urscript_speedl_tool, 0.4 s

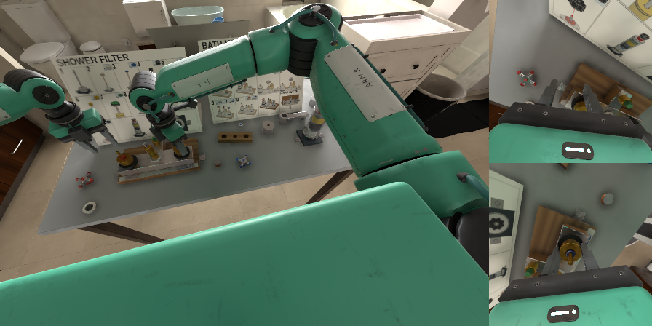R -221 444 341, 1 100 0, 70 0 -71, 41. L -468 432 338, 0 100 1, 86 -1 51, 52. Base. Camera 528, 0 85 53, 100 0 0

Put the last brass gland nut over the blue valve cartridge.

speedl(in_tool([0.000, 0.001, 0.003, -0.01, -0.01, -0.70]), a=5) # right
rq_move(136) # right
speedl(in_tool([0.000, 0.000, 0.000, 0.00, 0.00, 0.00]), a=5) # left
rq_move(134) # left
set_base([0.000, 0.000, 0.000])
